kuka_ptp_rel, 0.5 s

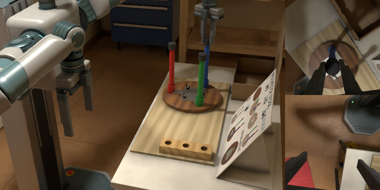R joints 99 81 -66 140 -63 109 -115, 329 -391 329, 0 1 -100, 2 100 1, 128. L joints 114 59 -109 95 101 -90 -83, 601 433 278, 2 1 -100, 89 -45 1, 33. Torso joints 661. Base. Camera 776 -1237 944, -25 83 -50, 96 27 -2

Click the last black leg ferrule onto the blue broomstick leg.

R: PTP_REL {A1 0.08, A2 0.46, A3 0.10, A4 0.34, A5 0.13, A6 -0.10, A7 -0.13}
L: PTP_REL {A1 2.71, A2 -0.28, A3 -0.29, A4 -0.33, A5 1.44, A6 -1.90, A7 -0.15}
L: GRIP(0.0)
